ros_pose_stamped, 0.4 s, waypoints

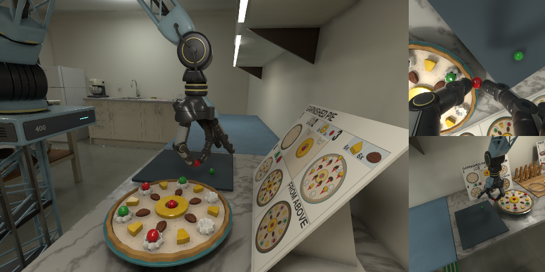R 674 -106 109, 2 2 -100, 74 68 3, 13, tips 0 -19 176, 30 118 163, 0 17 178, -30 116 165. Camera 714 -603 305, -4 97 -25, 100 5 3
pose: {position: {x: 0.6743, y: -0.1063, z: 0.1094}, orientation: {x: 0.402, y: 0.915, z: 0.015, w: 0.003}}
gripper: {position: 0.0133}
thumb: {thumb_x: 0.0000, thumb_y: -0.0194, thumb_z: 0.1759}
index: {index_x: 0.0303, index_y: 0.1178, index_z: 0.1627}
middle: {middle_x: 0.0000, middle_y: 0.0172, middle_z: 0.1779}
ring: {ring_x: -0.0303, ring_y: 0.1157, ring_z: 0.1647}

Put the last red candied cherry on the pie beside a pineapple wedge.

pose: {position: {x: 0.7131, y: -0.1897, z: 0.0994}, orientation: {x: 0.320, y: 0.947, z: 0.015, w: 0.005}}
gripper: {position: 0.0096}
thumb: {thumb_x: 0.0000, thumb_y: -0.0183, thumb_z: 0.1755}
index: {index_x: 0.0303, index_y: 0.1182, index_z: 0.1622}
middle: {middle_x: 0.0000, middle_y: 0.0160, middle_z: 0.1777}
ring: {ring_x: -0.0303, ring_y: 0.1202, ring_z: 0.1608}
